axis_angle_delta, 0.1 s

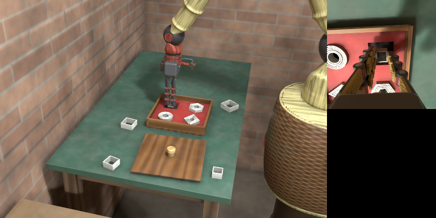R 610 -124 849, 0 0 -100, 11 -99 0, 25. Base. Camera 154 1202 1601, 30 -81 -50, -93 -36 2

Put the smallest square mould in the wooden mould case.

position: 0.0 0.0 -0.5; gripper: 1.8
base: 0.0 0.0 0.0
